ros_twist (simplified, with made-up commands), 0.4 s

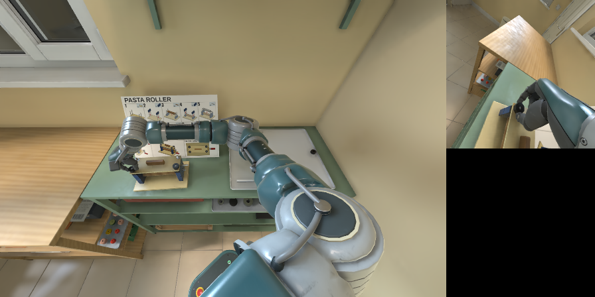R 578 33 121, 0 -1 -100, 71 70 -1, 7, tips 8 32 123, 17 63 124, 7 45 63, -10 43 56, -22 42 51. Base. Head -39 50. Camera 113 -51 618, 50 -40 -77, -63 -78 0

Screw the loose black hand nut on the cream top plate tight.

twist: {linear: {x: 0.000, y: 0.000, z: -0.001}, angular: {x: -0.01, y: 0.00, z: -0.24}}
gripper: {position: 0.000}
thumb: {thumb_x: 0.000, thumb_y: 0.000, thumb_z: 0.000}
index: {index_x: 0.000, index_y: 0.000, index_z: 0.000}
middle: {middle_x: 0.000, middle_y: 0.000, middle_z: 0.000}
ring: {ring_x: 0.000, ring_y: 0.000, ring_z: 0.000}
little: {little_x: 0.000, little_y: 0.000, little_z: 0.000}
cmd_vel: {linear: {x: 0.000, y: 0.000}, angular: {z: 0.000}}
head: {pan: 0.00, tilt: 0.00}
